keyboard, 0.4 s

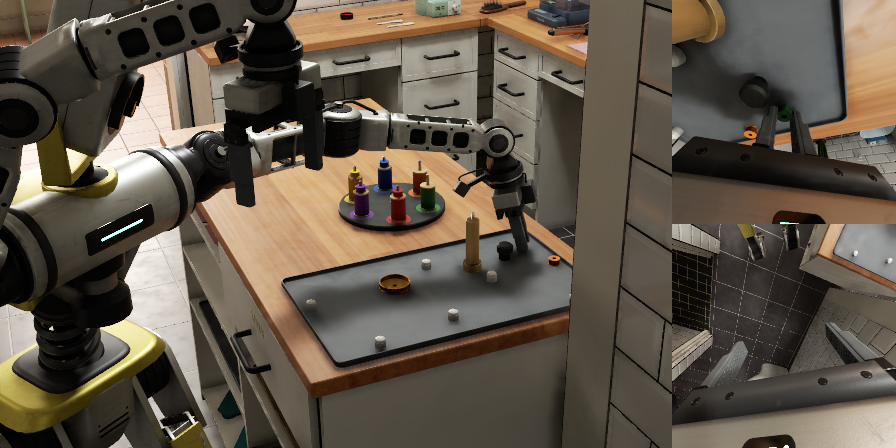R -83 417 1001, 0 100 0, 60 0 80, 110. L 309 822 1609, 25 97 -6, 26 0 97, 19. Base. Camera 848, -2 43 90, 100 5 0

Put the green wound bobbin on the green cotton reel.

L> a52 r30 w62 x6
